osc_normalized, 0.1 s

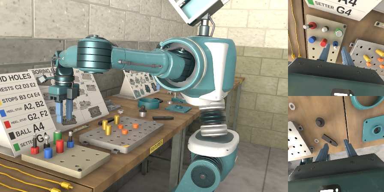R 331 -340 167, 0 0 -100, 0 -100 0, 50. L 418 340 130, 0 -1 -100, 0 -100 1, 38. Base. Camera -266 1133 431, 42 -89 -20, -90 -44 6

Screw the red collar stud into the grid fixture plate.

[0.000, 0.000, 0.000, 0.000, 0.000, 0.000, 0.09, 0.049, 0.152, -0.004, 0.000, 0.000, 0.000, 0.30, 0.000, 0.000, 0.000]
